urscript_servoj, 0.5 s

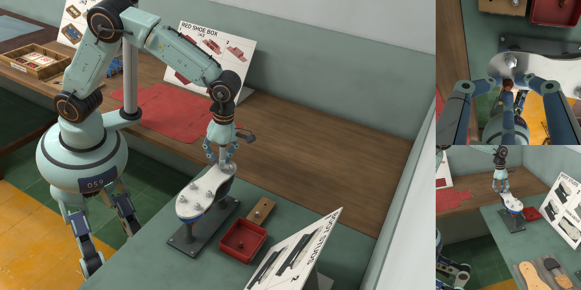R joints -34 17 93 -7 61 129, 404 272 173, 0 0 -100, -3 -100 0, 24, tips 0 -20 147, 17 10 146, -17 10 146. Torso joints 175. Camera 1125 -283 915, -64 48 -60, 57 82 5
servoj([-0.5988, 0.2949, 1.6239, -0.1249, 1.0687, 2.2476])
rq_move(212)
set_thumb([0.000, -0.020, 0.147])
set_index([0.017, 0.010, 0.146])
set_middle([-0.017, 0.010, 0.146])
set_torso([0.175])

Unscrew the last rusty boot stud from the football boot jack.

servoj([-0.6043, 0.2944, 1.6250, -0.1315, 1.0701, 2.2486])
rq_move(229)
set_thumb([0.000, -0.014, 0.147])
set_index([0.014, 0.008, 0.147])
set_middle([-0.013, 0.008, 0.146])
